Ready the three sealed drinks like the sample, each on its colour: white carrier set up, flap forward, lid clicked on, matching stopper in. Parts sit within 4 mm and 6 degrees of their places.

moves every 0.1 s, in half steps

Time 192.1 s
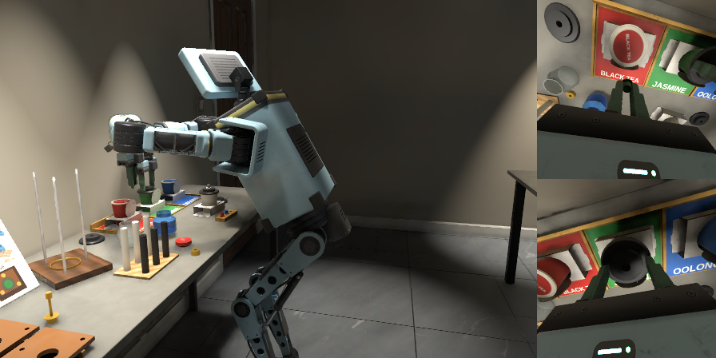C512 R368608694500600500528500596064e426547744 L367593648500600500529500596013e392538574

R517452508500500500508 L500500503
R550462526 L501502525
R585486543e536480589 L502506552
R602502554e548488599 L502510579
R608504556e557494599 L500512596
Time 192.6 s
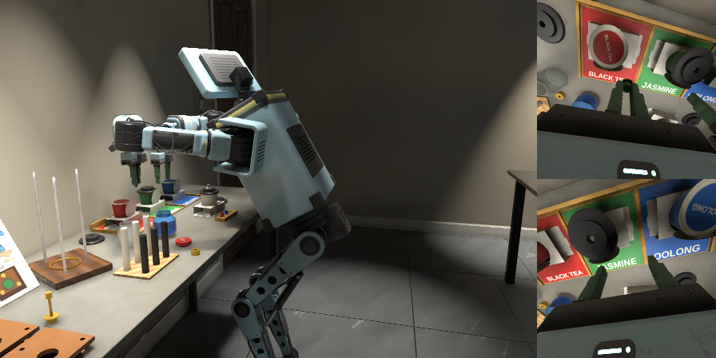C512 R386602704499600500528500596072e434542761 L368594661500600500529500596013e390538584

R611504556e562494593 L500516605
R611506556 L503520605
R609502555 L500514605
R611508556 L500514602e507508603
R609518555 L501510586e512504586
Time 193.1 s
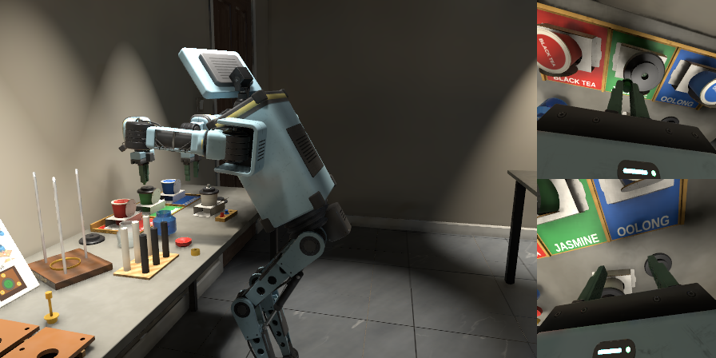C512 R415603719499600500528500596072e452541783 L368599688500600500529500596013e388541611

R606532552 L501506565e512506564
R596554548500502497500 L501504535e508506536
R585570543 Le503500508
R566570532
R548562521
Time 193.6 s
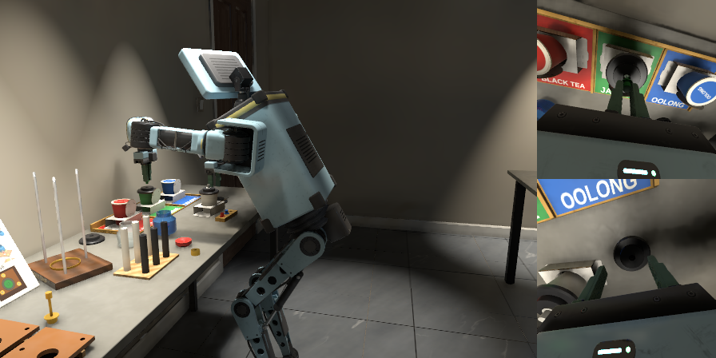C512 R438619730500600500529500596072e472549797 L368599695500600500529500596013e390542620

R525538511
L500500500
hold
hold
R500522500500498500500 L499512499
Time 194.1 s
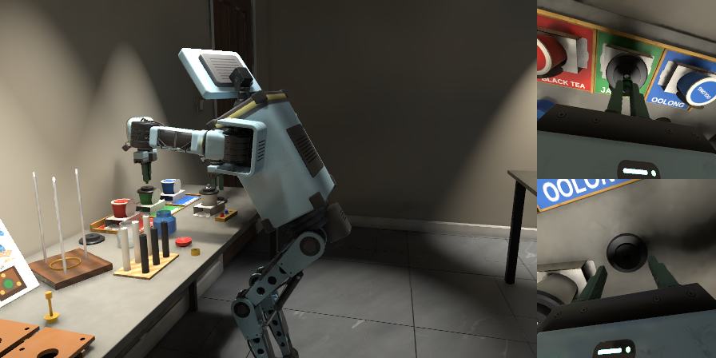C512 R439622731500600500529500596072e475552798 L368599695500600500529500596013e390541621

R501544501e496512499 L497524500
R501552501e494516497 L497524500
R500544500500500500480 L499514501
R501528499 L500512500
L500516500
